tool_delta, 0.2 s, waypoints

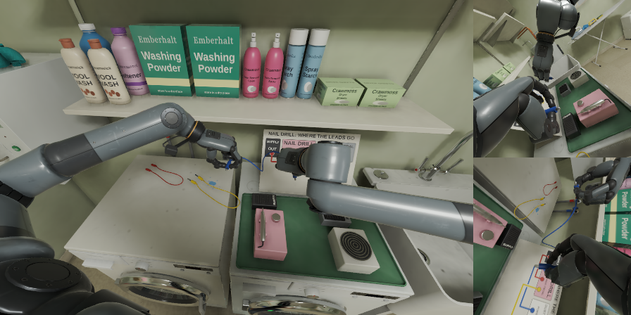R 185 397 394, 51 71 48, -79 17 59, 0, tips 19 41 122, 25 63 123, 6 44 75, -13 40 67. L -22 390 398, 24 97 -1, -97 24 0, 0, tips 18 -33 106, 25 -55 109, 6 -45 64, -14 -43 56. Base. Camera 702, 0 66 75, 100 0 0

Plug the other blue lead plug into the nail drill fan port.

R487467537506519518500t504516493i499487495m500500499r500500499 L503435521506498489499t502493497i500506497m500500500r500500500
